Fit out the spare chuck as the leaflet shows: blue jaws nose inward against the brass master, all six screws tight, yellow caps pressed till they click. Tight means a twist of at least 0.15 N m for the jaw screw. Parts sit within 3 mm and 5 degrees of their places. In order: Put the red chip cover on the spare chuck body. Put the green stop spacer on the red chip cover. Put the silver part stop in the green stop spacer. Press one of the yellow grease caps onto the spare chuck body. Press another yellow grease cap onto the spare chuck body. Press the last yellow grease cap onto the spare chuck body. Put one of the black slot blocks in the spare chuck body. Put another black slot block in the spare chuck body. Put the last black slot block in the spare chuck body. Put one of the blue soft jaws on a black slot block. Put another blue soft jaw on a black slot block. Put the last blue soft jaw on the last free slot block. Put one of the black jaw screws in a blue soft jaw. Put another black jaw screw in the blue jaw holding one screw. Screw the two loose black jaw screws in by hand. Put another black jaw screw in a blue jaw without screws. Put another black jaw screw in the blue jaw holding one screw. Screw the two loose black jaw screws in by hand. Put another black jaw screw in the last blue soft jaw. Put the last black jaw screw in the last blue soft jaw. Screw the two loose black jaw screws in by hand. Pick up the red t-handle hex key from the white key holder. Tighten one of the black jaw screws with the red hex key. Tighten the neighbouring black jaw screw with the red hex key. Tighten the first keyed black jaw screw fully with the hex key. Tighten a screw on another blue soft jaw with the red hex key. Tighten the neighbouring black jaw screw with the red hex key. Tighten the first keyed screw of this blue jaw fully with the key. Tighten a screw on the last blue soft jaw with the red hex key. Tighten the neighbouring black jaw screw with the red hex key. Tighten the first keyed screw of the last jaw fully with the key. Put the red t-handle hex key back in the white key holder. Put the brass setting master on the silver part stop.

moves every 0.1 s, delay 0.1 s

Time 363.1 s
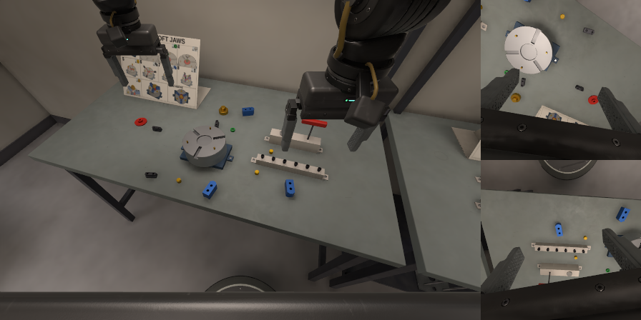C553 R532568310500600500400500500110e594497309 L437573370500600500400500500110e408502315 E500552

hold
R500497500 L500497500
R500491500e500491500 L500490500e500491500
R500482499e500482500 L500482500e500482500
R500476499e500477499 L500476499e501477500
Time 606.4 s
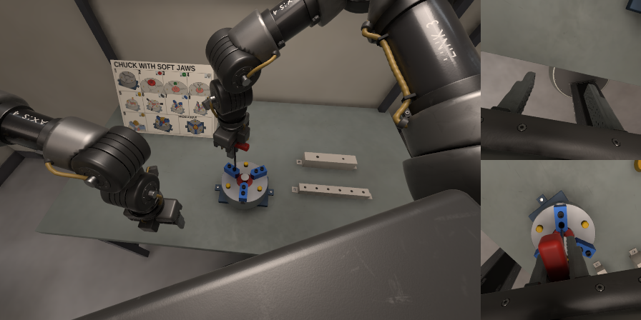C556 R491622340498600502526499596017e542514344 L447638292500600500600500491069e395542305 E483556

R499499500500441500500
R499500501500441500500e500500500
R499500500500443500500
R499499500500448499500
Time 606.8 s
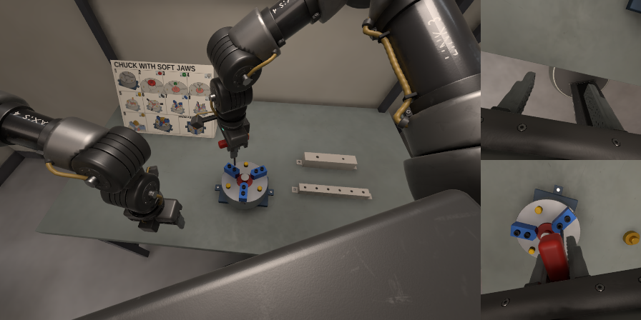C556 R491622341498600500444499583017e541513343 L447638292500600500600500491069e395542305 E483556

R499499500500459499500e497500499
R499499500500471500500e503507503
R500500500500485500500
hold
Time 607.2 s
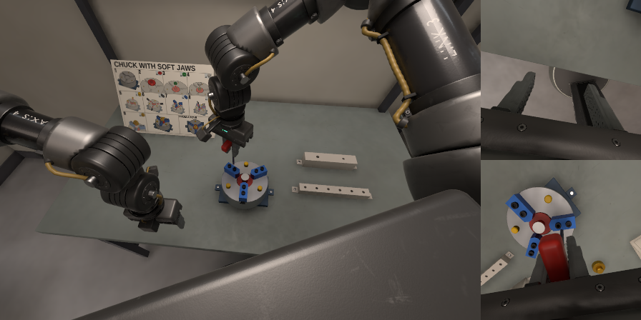C556 R490621341498600499414499551017e541514344 L447638292500600500600500491069e395541305 E483556

hold
hold
R501501498500492500500
R502503497500483500500
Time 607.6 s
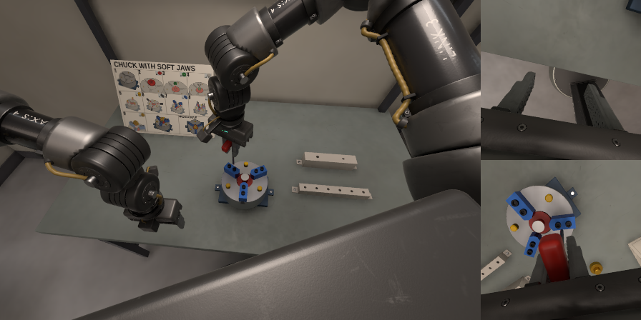C556 R491622341499600499411499546017e541514344 L447638292500600500600500491069e395541305 E483556

R502504496499474500500
R503505495499470500500
R502505495499473500500
R502505497500479500500
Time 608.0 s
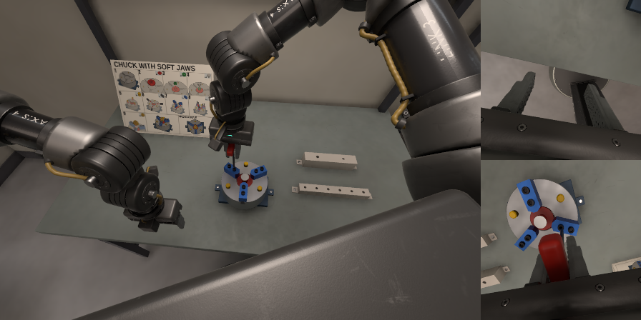C556 R491624339499600497400500509017e540515344 L447638292500600500600500491069e395541305 E483556

R501505498500488500500
R500506499500498500500
R499504500500515500500
R498502501500530500500
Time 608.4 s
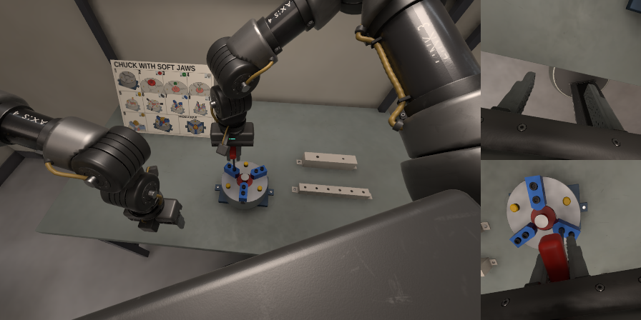C556 R492625338500600497400500507017e540516344 L447638292500600500600500491069e395542306 E483556

R498502501500537500500
R498502501500535501500
R499502501500523501500
hold
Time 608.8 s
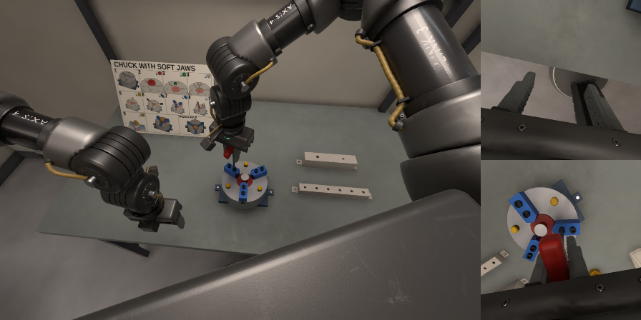C556 R491625339498600498413499549017e541518345 L447638292500600500600500491069e395542305 E483556

hold
hold
R498501500500523500500e500502501
R498501501499543500500
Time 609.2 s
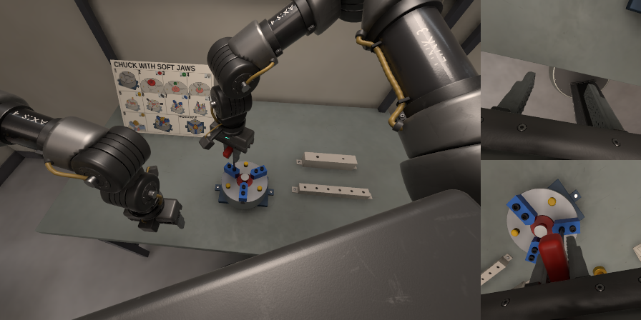C556 R491626339498600499420499560017e541519346 L447638292500600500600500491069e395541305 E483556

R498501501499534500500
hold
R500500499500503501500
hold
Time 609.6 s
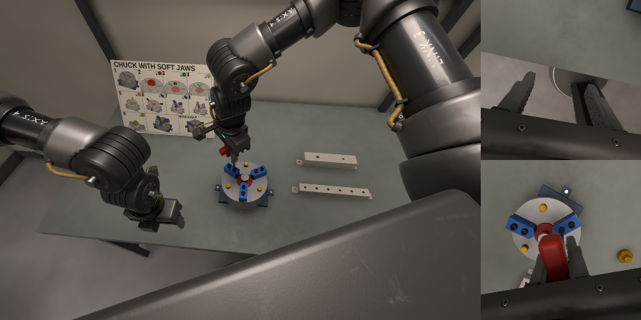C556 R490626339497600499442500582017e542521346 L447638292500600500600500491069e395542305 E483556

R500499499500500500500
R499499500499503500500
R499499501499523500500
R499500502500541500500
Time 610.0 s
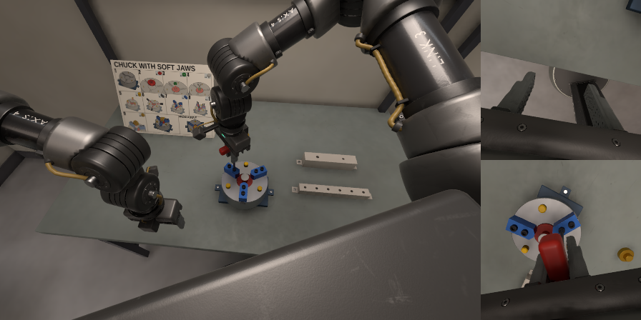C556 R490626340498600499454500589017e543521347 L447638292500600500600500491069e395542305 E483556

R499500501500531500500e501503501
R500500501500514501500
hold
R500500500500505500500
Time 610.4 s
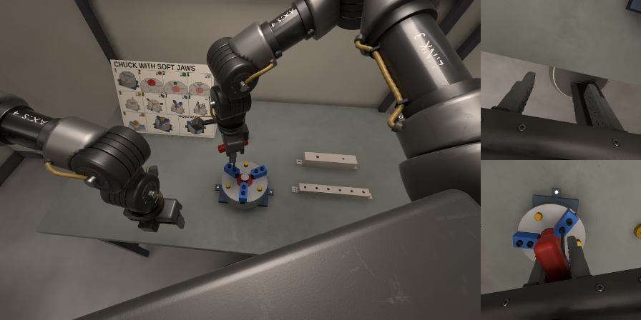C556 R490626340497600500477500597019e543522347 L447637292500600500600500491069e395541305 E483556

R500500500500506500500
hold
hold
R500500499500490501500
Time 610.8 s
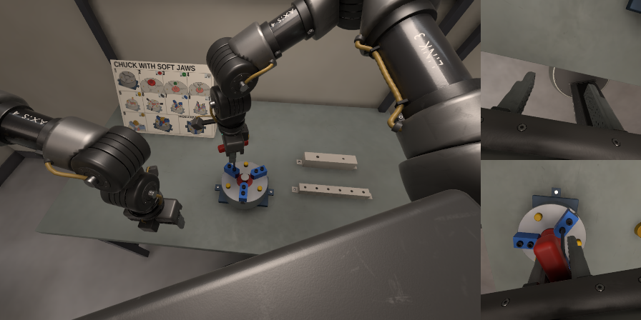C556 R490626340497600500478500598020e543522347 L447637292500600500600500491069e395541305 E483556

R500500499500477501500
R501500499501481500500
R501499499
R501496500500499500500
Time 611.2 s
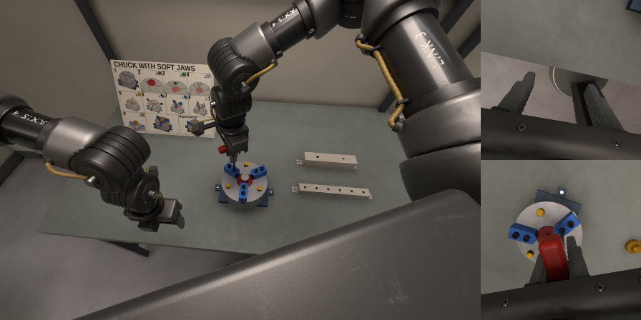C556 R490626339497600500456499590017e543521347 L447637292500600500600500491069e395541305 E483556

R501493500500499500500
R503490496500493499500
R505490489500485499500
R509492481500473500500e503487496
